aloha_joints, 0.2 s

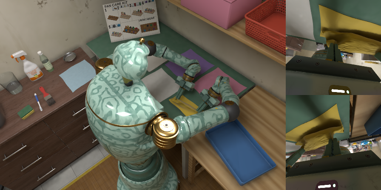R joints 88 18 -110 67 -89 110 -164, 417 -105 64, -68 10 -73, -15 -99 0, 3. L joints 87 13 -109 69 -86 106 -158, 393 53 61, -69 -10 -71, 12 -99 2, 2. Torso joints 303. Base. Camera -164 -615 1237, 27 56 -79, 80 -59 -14
[1.520, 0.218, -1.910, 1.196, -1.507, 1.850, -2.764, 0.02, 1.541, 0.314, -1.918, 1.178, -1.561, 1.917, -2.859, 0.03, 0.303, 0.000, 0.000, 0.000]

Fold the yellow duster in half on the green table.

[1.518, 0.200, -1.921, 1.146, -1.508, 1.872, -2.791, 0.01, 1.538, 0.294, -1.927, 1.117, -1.559, 1.939, -2.889, 0.05, 0.303, 0.000, 0.000, 0.000]
